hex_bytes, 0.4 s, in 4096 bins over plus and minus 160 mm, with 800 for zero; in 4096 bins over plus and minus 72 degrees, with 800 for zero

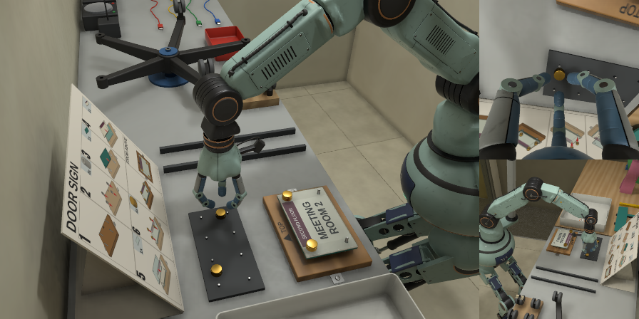R -32 664 671, 1 100 0, -6 0 -100, 30, tips 0 -23 147, 20 11 146, -20 11 146. Base. Camera 724, 1 64 77, 100 -1 0

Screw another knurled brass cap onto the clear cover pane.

7EA80E8078008007DDC97800800800800800800800800800800800800
